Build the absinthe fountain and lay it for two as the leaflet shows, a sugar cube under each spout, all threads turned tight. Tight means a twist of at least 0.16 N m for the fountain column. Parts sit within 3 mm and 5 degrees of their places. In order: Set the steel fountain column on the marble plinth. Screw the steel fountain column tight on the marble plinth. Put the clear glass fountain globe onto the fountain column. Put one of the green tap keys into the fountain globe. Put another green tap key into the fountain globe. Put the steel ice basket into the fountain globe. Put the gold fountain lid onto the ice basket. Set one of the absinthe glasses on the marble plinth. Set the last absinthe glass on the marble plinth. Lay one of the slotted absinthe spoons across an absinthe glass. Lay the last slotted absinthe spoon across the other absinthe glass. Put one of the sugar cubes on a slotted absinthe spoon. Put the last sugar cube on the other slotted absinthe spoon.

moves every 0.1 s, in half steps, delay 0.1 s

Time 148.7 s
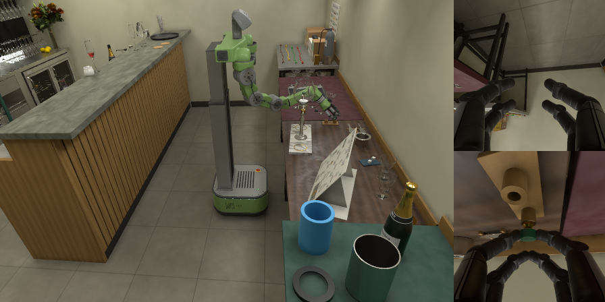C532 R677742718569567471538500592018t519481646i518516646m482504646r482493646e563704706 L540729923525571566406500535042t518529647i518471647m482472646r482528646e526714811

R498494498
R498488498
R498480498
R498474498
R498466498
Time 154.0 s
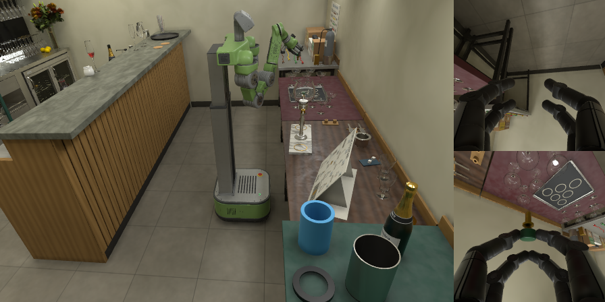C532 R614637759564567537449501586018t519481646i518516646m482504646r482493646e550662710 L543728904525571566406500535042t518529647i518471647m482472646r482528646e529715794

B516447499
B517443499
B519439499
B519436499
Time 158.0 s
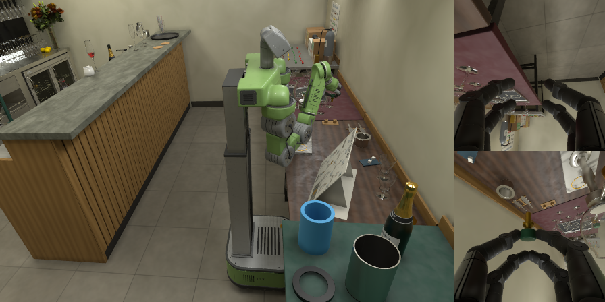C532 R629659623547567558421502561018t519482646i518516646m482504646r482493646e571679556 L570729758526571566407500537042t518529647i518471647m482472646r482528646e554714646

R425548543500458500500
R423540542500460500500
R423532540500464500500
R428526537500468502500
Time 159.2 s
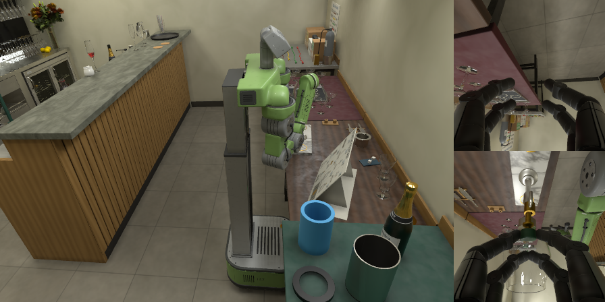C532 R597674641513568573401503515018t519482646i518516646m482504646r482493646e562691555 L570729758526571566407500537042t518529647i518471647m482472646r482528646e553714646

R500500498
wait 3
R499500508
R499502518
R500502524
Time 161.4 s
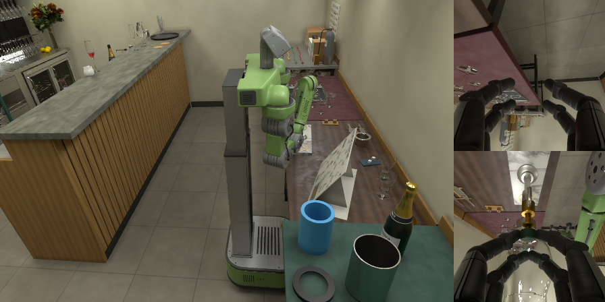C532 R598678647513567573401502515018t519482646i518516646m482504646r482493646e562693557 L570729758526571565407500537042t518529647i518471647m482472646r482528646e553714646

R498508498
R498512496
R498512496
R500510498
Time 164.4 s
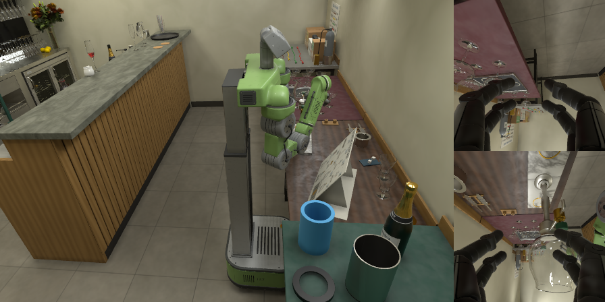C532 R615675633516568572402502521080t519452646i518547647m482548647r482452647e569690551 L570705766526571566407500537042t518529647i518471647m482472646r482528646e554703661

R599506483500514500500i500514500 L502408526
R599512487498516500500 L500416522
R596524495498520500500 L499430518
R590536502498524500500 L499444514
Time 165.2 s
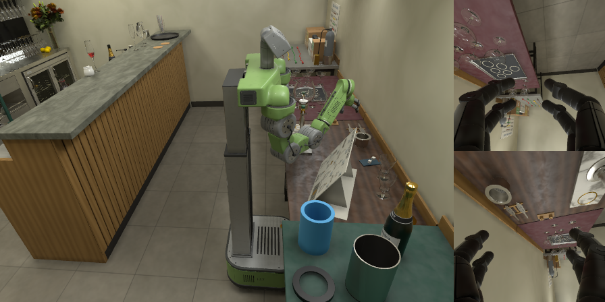C532 R655687632534572561412500548119t519432646i518567647m482566647r482434647e584687555 L571678774526571565407500537042t518529647i518471647m482472646r482528646e554685675

R554580520496530502500
R555580518498528502500
R559580514498526502500
R561578510498524500500
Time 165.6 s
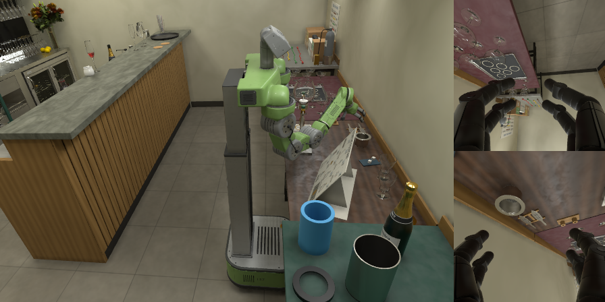C532 R668704636544574551425500566119t519432646i518567647m482566647r482434647e586689560 L571678774526571566407500537042t518529647i518471647m482472646r482528646e554685675

R561572508498520500500
R555566506498518502500
R544554505498514502500
R534542504498512500500
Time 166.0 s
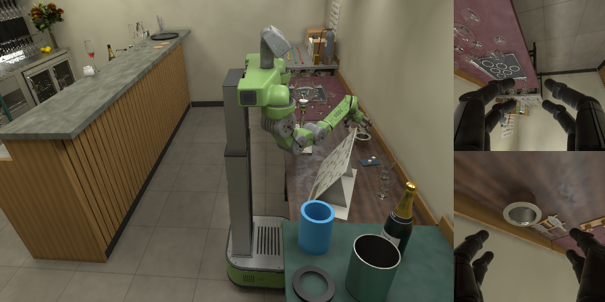C532 R682720638549576542436499576119t519432646i518567647m482566647r482434647e592686564 L571679774526571566407500537042t518529647i518471647m482472646r482528646e554685675

R518524501
hold
hold
hold
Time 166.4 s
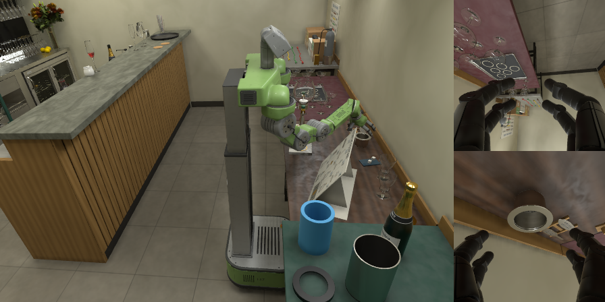C532 R687726638551577538440500580119t519432646i518567647m482566647r482434647e595684566 L571679774526571565407500537042t518529647i518471647m482472646r482528646e554685675

hold
hold
R498498502
hold
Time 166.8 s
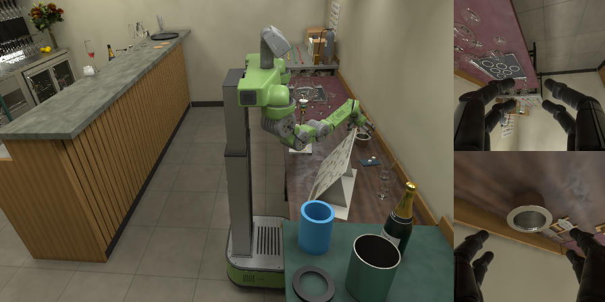C532 R687726638551577539440500580119t519432646i518567647m482566647r482434647e595684566 L571678774526571566407500537042t518529647i518471647m482472646r482528646e554685675

hold
hold
R506516506506506494500
R515534515509512489500
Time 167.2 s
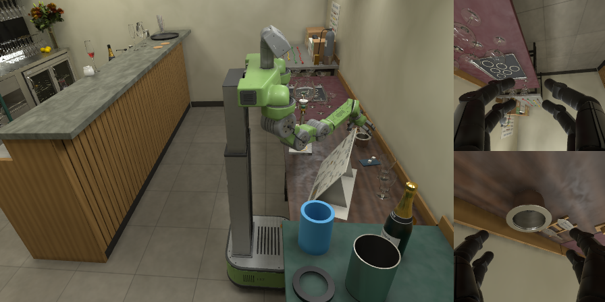C532 R687726639551577539440500580119t519432646i518567647m482566647r482434647e595684566 L571678774526571566407500537042t518529647i518471647m482472646r482528646e554685675

R519546519507512489500
R525546520505510490500
R525542518503506492500
R521532515504504496500
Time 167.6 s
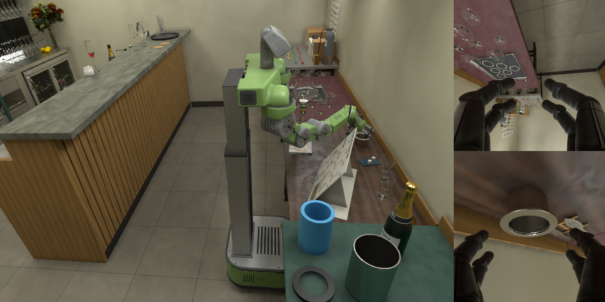C532 R692735643559571538446500584119t519432646i518567647m482566647r482434647e596684569 L571678774526571566407500537042t518529647i518471647m482472646r482528646e554685675

R508516505
hold
R496500496
hold
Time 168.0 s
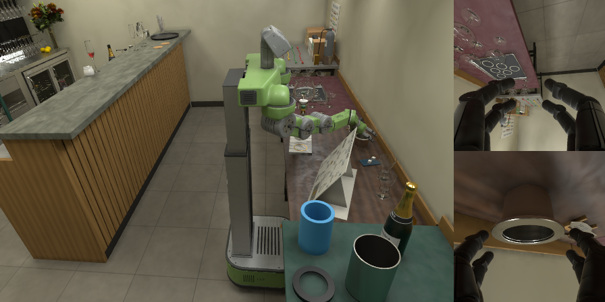C532 R695740645561570538447500585119t519432646i518567647m482566647r482434647e599677572 L571679774526571565407500537042t518529647i518471647m482472646r482528646e554685675

hold
hold
hold
R494496494
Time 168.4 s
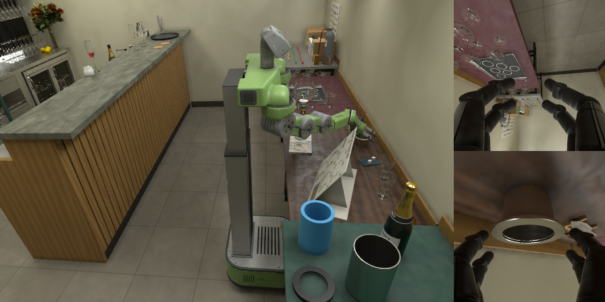C532 R695740645561570538447500585119t519432646i518567647m482566647r482434647e600676573 L571679774526571565407500537042t518529647i518471647m482472646r482528646e554685675

hold
hold
hold
hold
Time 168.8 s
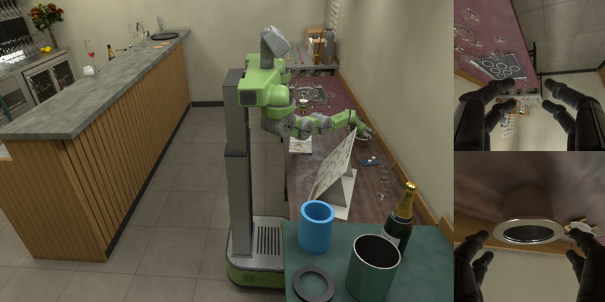C532 R695740644561570538447500585119t519432646i518567647m482566647r482434647e599678572 L571678774526571566407500537042t518529647i518471647m482472646r482528646e554685675

R496496496
R496494496500500498500t500505500i500498500m500498500r500502500
Rt500511500i500492500m500492500r500508500
Rt500513500i500489500m500489500r500511500
Ri500489500m500489500r500511500
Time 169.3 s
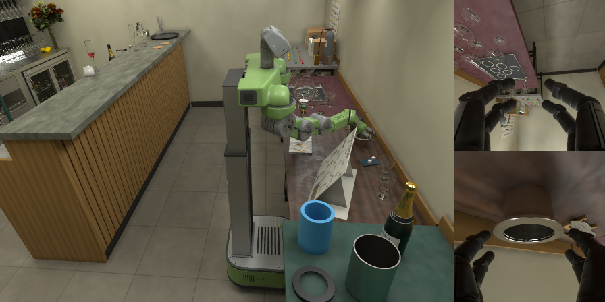C532 R695739644561569538447500585110t519438646i518564647m482563647r482437647e599679572 L571678774526571566407500537042t518529647i518471647m482472646r482528646e554685675

Rt500505500i500489500m500490500r500510500
Rt500498501i500501500m500496500r500504500
Rt500492500m500496500r500504500
Rt500501501i500492501m500494500r500506500
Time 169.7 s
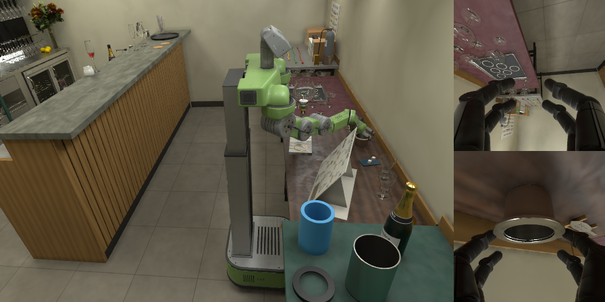C532 R695739644561569538447500585096t519444647i518556647m482551647r482449647e599679572 L571679774526571565407500537042t518529647i518471647m482472646r482528646e554685675

Rt500511500i500480500m500484499r500516499
Rt500519500i500473498m500477498r500523498
Rt500517500i500476498
Rt500519500i500475498m500488498r500512498
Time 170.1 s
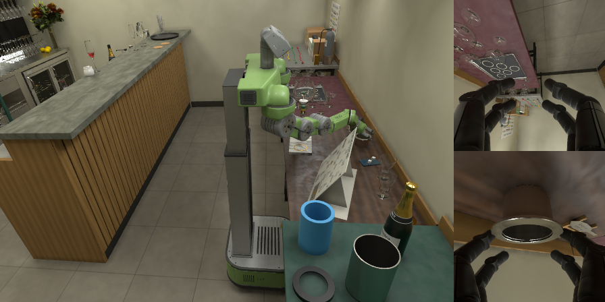C532 R695739644561569538447500585092t519443647i518552647m482537646r482463646e599679572 L571678774526571566407500537042t518529647i518471647m482472646r482528646e554685675

Rt500515500i500481499m500500501r500500501
Rt500512500i500485499m500507501r500493501
Rt500509500i500487500m500510501r500490501
R498492496t500507501i500488501m500509501r500491501
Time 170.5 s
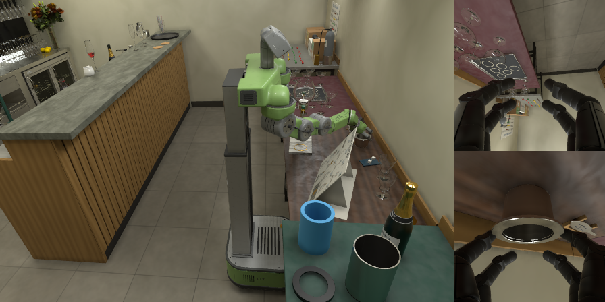C532 R695739644561569538447500585092t519445646i518553646m482530646r482470646e599679572 L571679774526571566407500537042t518529647i518471647m482472646r482528646e554685675

R496486496t500506501i500489501m500508501r500492501
R496478496t500505501i500490501
R496472496i500491500m500504500r500496500
R498466498m500503500r500497500
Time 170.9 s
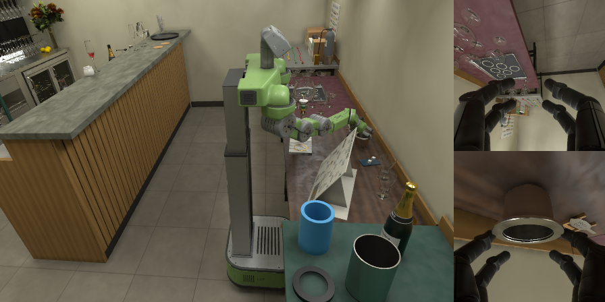C532 R695737644561569538447500585093t519444646i518554646m482540647r482460647e598680571 L571679774526571565407500537042t518529647i518471647m482472646r482528646e554685675

R496464498t500505500i500492500m500503500r500497500
R496468498i500493500
R496476496
Rm500501500r500499500
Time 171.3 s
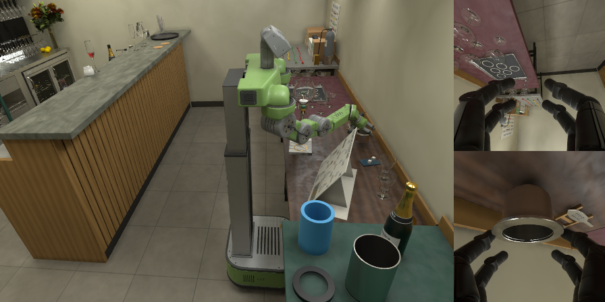C532 R695731644561569538447500585094t519443646i518554646m482543647r482457647e597680571 L571679774526571565407500537042t518529647i518471647m482472646r482528646e554685675

R498492498
hold
hold
R482474499500496500500t499504501m500501500r500499500
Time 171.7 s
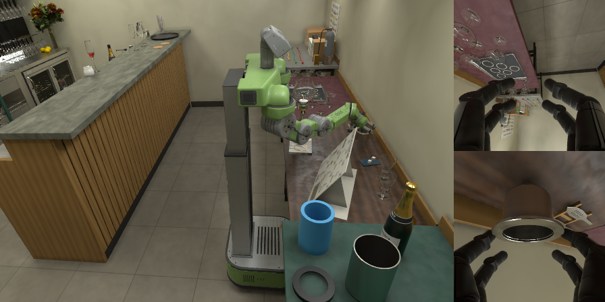C532 R695729644561569538447500585094t519444646i518554646m482544647r482456647e597680571 L571678774526571566407500537042t518529647i518471647m482472646r482528646e554685675

R468448502500492500500
R456430505500488500500
R450418508500486500500
R444412508500484500500e481504493
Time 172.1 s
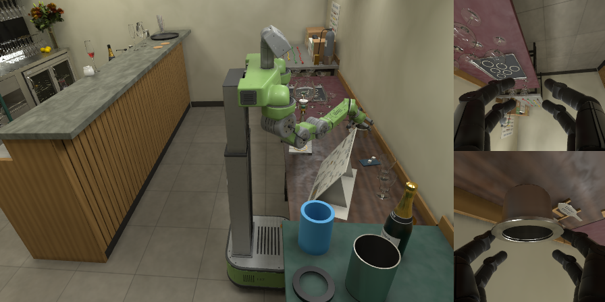C532 R690720645559569541443500582094t518443646i518553646m482544647r482456647e594682569 L571678774526571565407500537042t518529647i518471647m482472646r482528646e554685675

R444410508500484500500e484498497
R444408508500484500500e486490505
R442406508500484500500
R442408508500484502500
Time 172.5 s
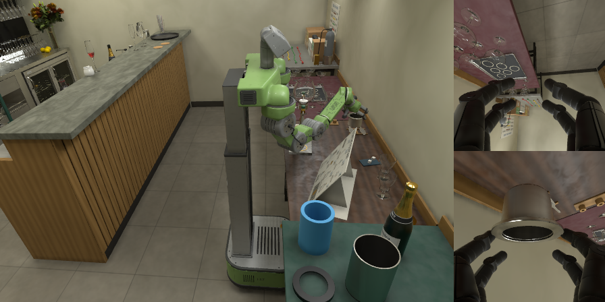C532 R678702647555569547434501575094t518443646i518553646m482544647r482456647e590683568 L571678774526571566407500537042t518529647i518471647m482472646r482528646e554685675

R442406508500484502500
R442408508500484500500
R442408508500484500500
R442408508500484502500
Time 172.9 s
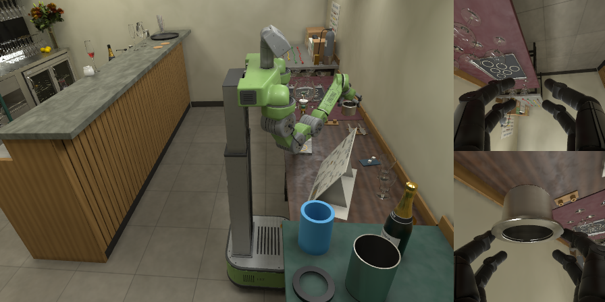C532 R666683649549569553426500567094t518443646i518553646m482544647r482456647e587677569 L571679774526571565407500537042t518529647i518471647m482472646r482528646e554685675

R442408508500486502500
R440408508500486500500
R440408506498484500500
R440410506498484500500
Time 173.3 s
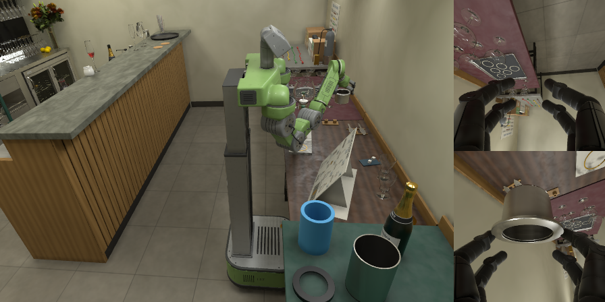C532 R654663652543569558419500559094t518443646i518553646m482544647r482456647e586668571 L571679774526571566407500537042t518529647i518471647m482472646r482528646e554685675

R440408506500484500500
R438412508500484500500
R436414508500484500500
R431422515500482502500
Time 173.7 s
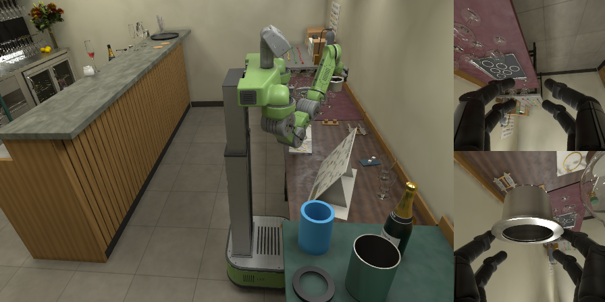C532 R641644654536569562413501549094t518443646i518553646m482544647r482456647e584656573 L571679774526571566407500537042t518529647i518471647m482472646r482528646e554685675

R425430519500480502500
R418442530500478500500
R414460536500476500500
R415484542500474500500
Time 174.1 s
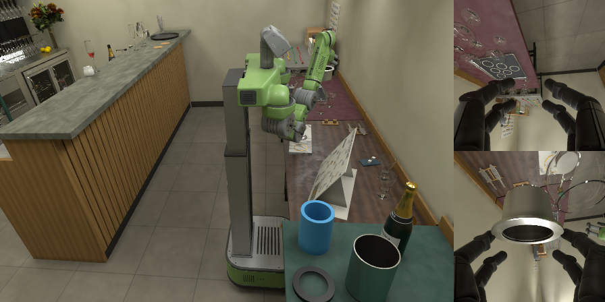C532 R626630659526570567407500536094t518443646i518553646m482544647r482456647e579645576 L571678774526571566407500537042t518529647i518471647m482472646r482528646e554685675

R423504544500476500500
R437518541500480500500
R452524533500484500500
R468524524502490502500
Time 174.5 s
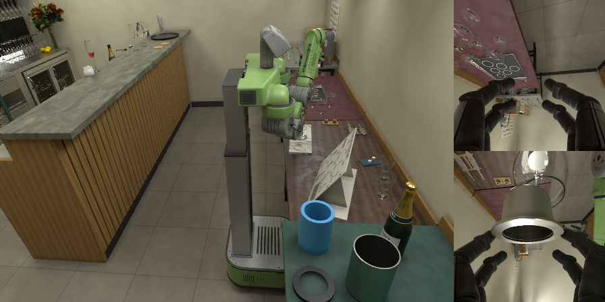C532 R609629668515570570402501520094t518443646i518553646m482544647r482456647e574643580 L571679774526571566407500537042t518529647i518471647m482472646r482528646e554685675

R479518514502494502500
R488510507500496500500
R492504503
hold
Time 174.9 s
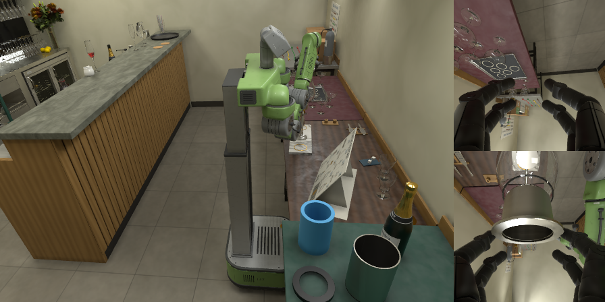C532 R604634673510570571401500514094t518443646i518553646m482544647r482456647e572646582 L571678774526571565407500537042t518529647i518471647m482472646r482528646e554685675

hold
hold
hold
hold
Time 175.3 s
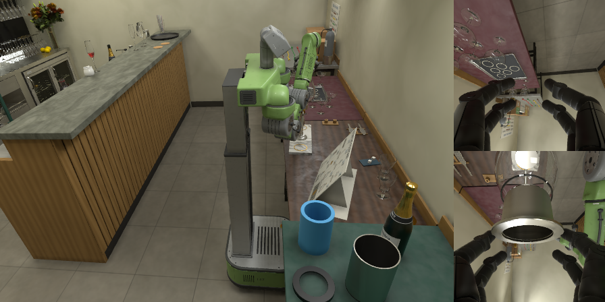C532 R604634673510570571401500514094t518443646i518553646m482544647r482456647e572647582 L571679774526571565407500537042t518529647i518471647m482472646r482528646e554685675

R500500498
hold
hold
R498498496
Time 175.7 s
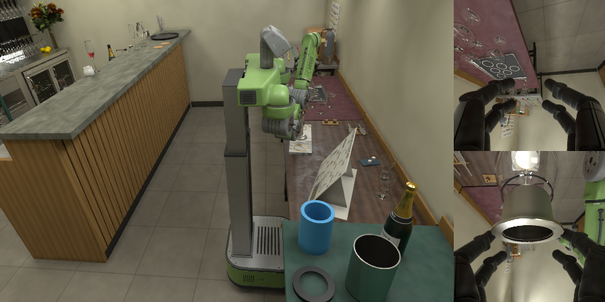C532 R604634673510570571401500514094t518443646i518553646m482544647r482456647e572647582 L571678774526571566407500537042t518529647i518471647m482472646r482528646e554685675

hold
hold
R498502496
R498504496
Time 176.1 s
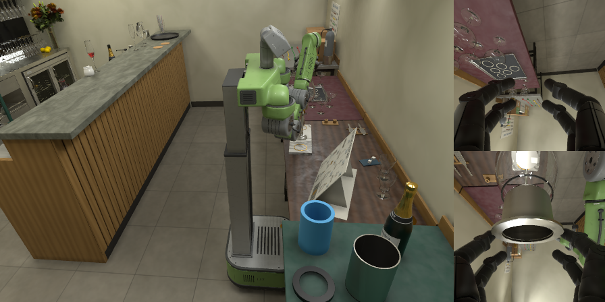C532 R604634673510570571401500514094t518443646i518553646m482544647r482456647e572647582 L571678774526571566407500537042t518529647i518471647m482472646r482528646e554685675

R498506496
R498506496
R498508496
R498512498
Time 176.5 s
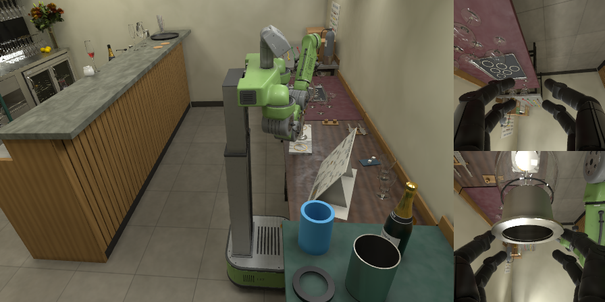C532 R604636673510570571401500514094t518443646i518553646m482544647r482456647e572648581 L571679774526571565407500537042t518529647i518471647m482472646r482528646e554685675

R498520498
R498524498
R498530496
R498534496
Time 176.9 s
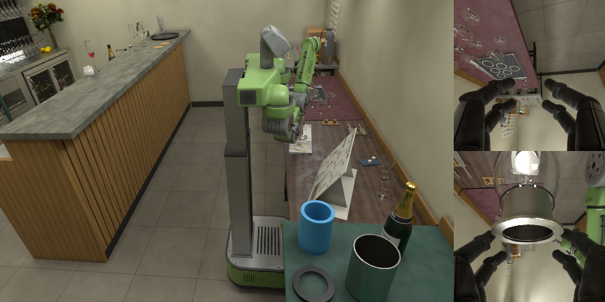C532 R604640673510570571401500514094t518443646i518553646m482544647r482456647e572652581 L571679774526571565407500537042t518529647i518471647m482472646r482528646e554685675

R498534498
R498528498
R498520498
R498512496
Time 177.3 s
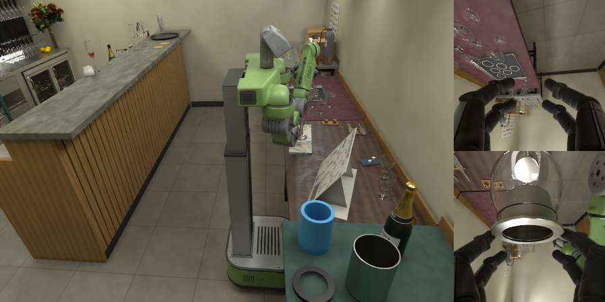C532 R604647673510570571401500514094t518443646i518553646m482544647r482456647e571658580 L571678774526571565407500537042t518529647i518471647m482472646r482528646e554685675

R498506496
hold
hold
R498504498
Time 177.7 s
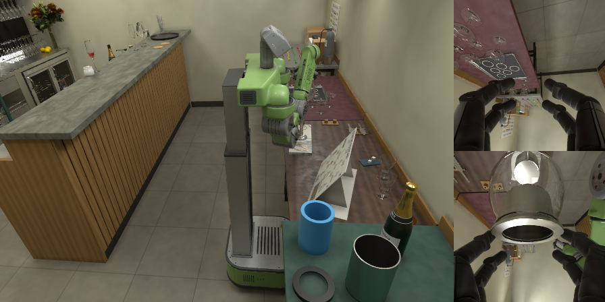C532 R604649673510570571401500514094t518443646i518553646m482544647r482456647e571659579 L571678774526571565407500537042t518529647i518471647m482472646r482528646e554685675

R498508498
R498508498
R500506498
hold
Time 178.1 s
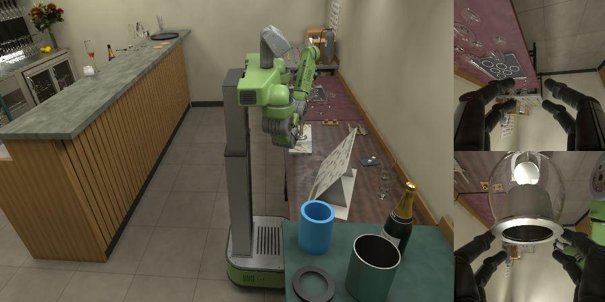C532 R604650673510570571401500514094t518443646i518553646m482544647r482456647e571660579 L571679774526571565407500537042t518529647i518471647m482472646r482528646e554685675

Rt500504501i500495501
R498498496t500501500i500498500
Rt500499500i500501500
Rt500498500i500501500m500502500r500498500
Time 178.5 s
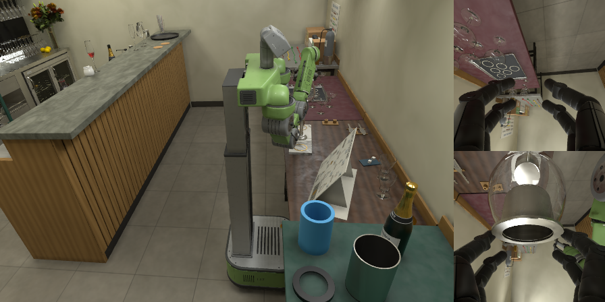C532 R604651673510570571401500514095t518442646i518554646m482544647r482456647e571661579 L571679774526571565407500537042t518529647i518471647m482472646r482528646e554685675

Rt500498500i500502500m500503500r500497500
Rt500498500i500503500m500504500r500496500
Rt500496500i500505500m500508500r500492500
Rt500493500i500510500m500515500r500485500
Rt500491500i500513501m500518500r500482500
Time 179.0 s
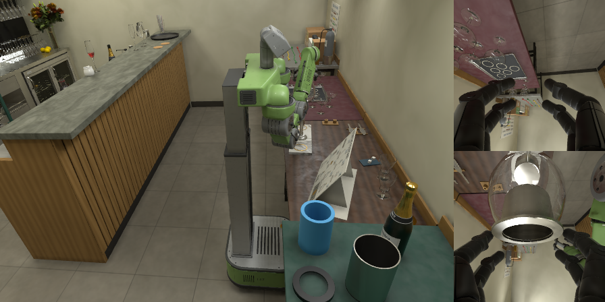C532 R604651673510570571401500514104t518438647i518558646m482551647r482449647e571661579 L571678774526571566407500537042t518529647i518471647m482472646r482528646e554685675

Rt500495500i500509500
Ri500502500
Rt500502500i500498500
hold
